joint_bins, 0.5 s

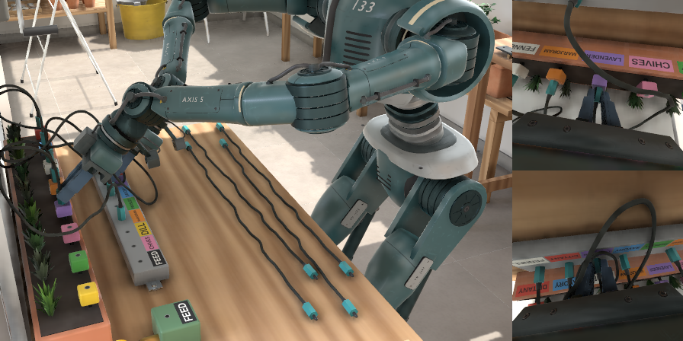R joints 88 31 -113 97 35 -50 84, 594 -97 48, 69 14 -71, -20 98 0, 14. L joints 89 22 -101 71 56 -48 57, 697 87 125, 69 -13 -71, 17 98 0, 14. Torso joints 360. Base. Camera 767 1131 688, -33 -82 -46, -93 37 0

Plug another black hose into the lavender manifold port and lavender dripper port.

127 128 128 127 127 129 128 67 127 127 128 126 127 129 128 66 128 128 128 128
